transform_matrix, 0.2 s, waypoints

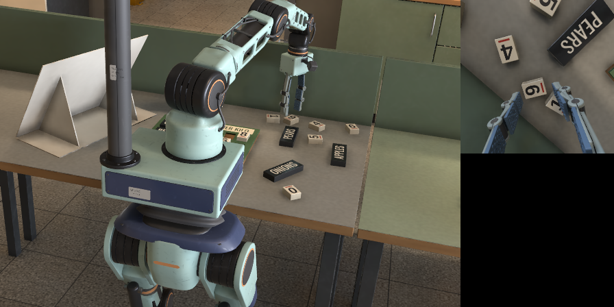R 710 -121 59, 0 1 -100, -88 48 1, 58. Base. Camera -1236 -390 850, 87 21 -45, 26 -96 6
matrix: -0.483 -0.875 -0.005 0.710 -0.875 0.483 0.008 -0.121 -0.005 0.008 -1.000 0.059; gripper: 0.058
base: 0.000 0.000 0.000

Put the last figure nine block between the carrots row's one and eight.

matrix: -0.482 -0.876 0.006 0.712 -0.876 0.482 0.003 -0.123 -0.006 -0.003 -1.000 0.051; gripper: 0.057
